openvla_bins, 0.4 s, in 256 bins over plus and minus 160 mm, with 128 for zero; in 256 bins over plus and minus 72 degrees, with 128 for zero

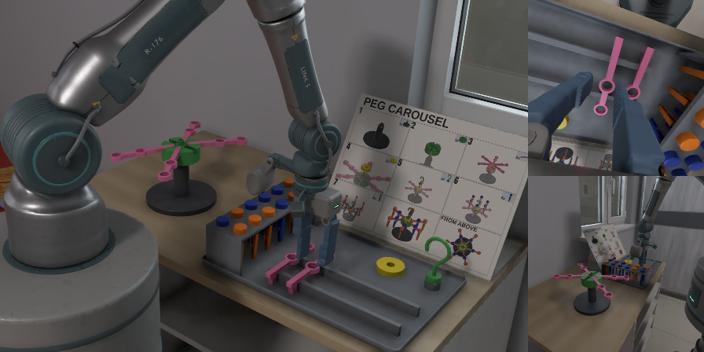R 82 151 1456, -4 90 43, -78 -30 55, 37. Base. Camera 835, 3 -90 -44

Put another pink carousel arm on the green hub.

127 148 138 128 127 128 105 128 128 128
